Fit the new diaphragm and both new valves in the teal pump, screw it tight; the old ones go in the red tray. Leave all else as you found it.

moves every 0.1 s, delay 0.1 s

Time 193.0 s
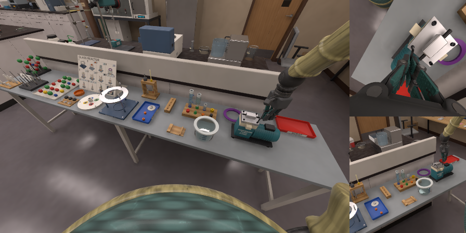C545 R630621367508600499482503598004e603469296 E500546

R490501515500445500500e546514483
R488501513500445501500
R485502510500444502500
R483501507500444501500
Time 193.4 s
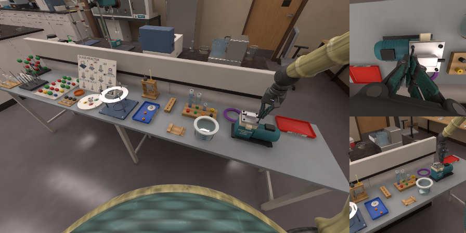C545 R625621374506600505410503544004e625476288 E500546

R482501503501445501500e548525481
R482501499500445501500e550530480
R483501495500445501500e548533480
R483501492500444501500e545534481
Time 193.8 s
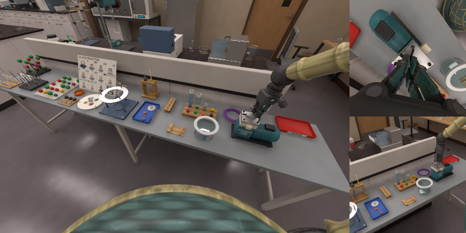C545 R617621374500600508407503465004e644487280 E500546

R485501489500444501500e542535482
R487501486499445501500e539536483
R491501484499445501500e537537482
R494501482499445501500e533536483
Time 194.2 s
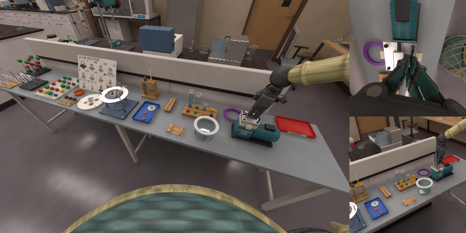C545 R612621369495600505463503407004e660501273 E500546

R498501482499445501500e530535483
R502501482499445501500e526533484
R506501483499446501500e522531486
R508501485499447500500e519528488
